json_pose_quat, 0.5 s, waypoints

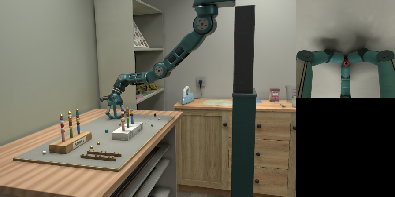R 619 -13 9, 1 0 -100, -53 -85 0, 10, tips 0 -13 136, 12 7 136, -12 7 136. Base. Camera -104 1545 405, 31 -94 -16, -95 -31 -3
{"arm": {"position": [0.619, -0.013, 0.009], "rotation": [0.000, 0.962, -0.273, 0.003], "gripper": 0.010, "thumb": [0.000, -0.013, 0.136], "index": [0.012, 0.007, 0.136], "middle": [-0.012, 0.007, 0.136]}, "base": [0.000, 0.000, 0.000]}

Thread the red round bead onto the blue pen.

{"arm": {"position": [0.618, -0.011, 0.017], "gripper": 0.000, "thumb": [0.000, -0.008, 0.133], "index": [0.006, 0.003, 0.132], "middle": [-0.006, 0.003, 0.131]}}
